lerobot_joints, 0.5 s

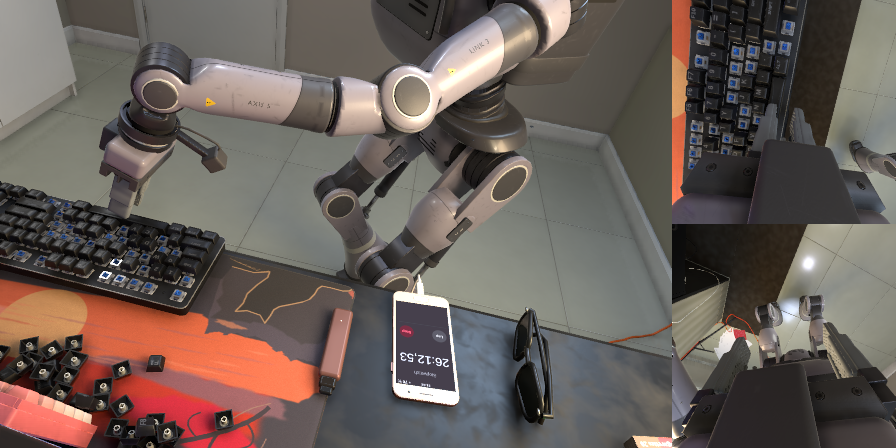R joints 125 9 -89 91 -55 95 -96, 341 3 322, 0 0 -100, 0 -100 0, 94. L joints 65 15 -36 43 46 -78 -23, 670 235 49, 32 -19 -93, -56 -83 -3, 20. Torso joints 291. Camera 635 801 485, -35 -67 -65, -92 37 12
{"right_j1.pos": 125.0, "right_j2.pos": 9.2, "right_j3.pos": -89.2, "right_j4.pos": 90.7, "right_j5.pos": -55.2, "right_j6.pos": 95.5, "right_j7.pos": -96.4, "right_grip.pos": 100, "left_j1.pos": 64.9, "left_j2.pos": 15.4, "left_j3.pos": -36.2, "left_j4.pos": 43.3, "left_j5.pos": 46.2, "left_j6.pos": -78.3, "left_j7.pos": -22.8, "left_grip.pos": 21, "t1.pos": 290.8}

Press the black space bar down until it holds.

{"right_j1.pos": 124.8, "right_j2.pos": 8.9, "right_j3.pos": -89.3, "right_j4.pos": 90.1, "right_j5.pos": -55.3, "right_j6.pos": 95.7, "right_j7.pos": -96.9, "right_grip.pos": 100, "left_j1.pos": 64.3, "left_j2.pos": 14.4, "left_j3.pos": -36.3, "left_j4.pos": 39.9, "left_j5.pos": 46.0, "left_j6.pos": -75.8, "left_j7.pos": -24.5, "left_grip.pos": 21, "t1.pos": 290.1}
